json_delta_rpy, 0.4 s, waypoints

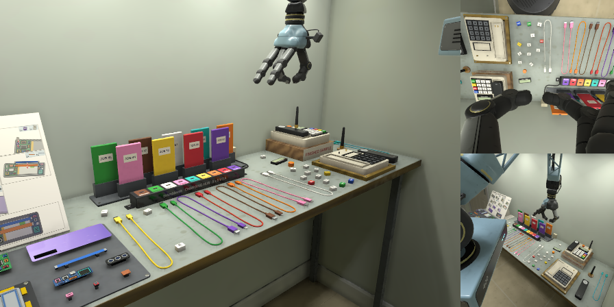R 412 565 1136, 0 0 -100, -74 68 0, 18, tips 0 -22 158, 30 125 157, 0 19 160, -30 125 157. Base. Camera -722 591 1231, 95 15 -29, 15 -99 0

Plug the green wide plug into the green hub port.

{"arm": {"position": {"x": -49.2, "y": 33.0, "z": 0.0}, "rotation": {"roll": -0.2, "pitch": 0.3, "yaw": 5.0}, "grip": 0.11, "thumb": {"thumb_x": 0.0, "thumb_y": 0.6, "thumb_z": -0.2}, "index": {"index_x": 0.0, "index_y": 0.7, "index_z": 0.3}, "middle": {"middle_x": 0.0, "middle_y": -0.2, "middle_z": -0.2}, "ring": {"ring_x": 0.0, "ring_y": 0.7, "ring_z": 0.3}}, "base": {"forward": 0.1, "left": 0.0, "turn_left": -4.2}}
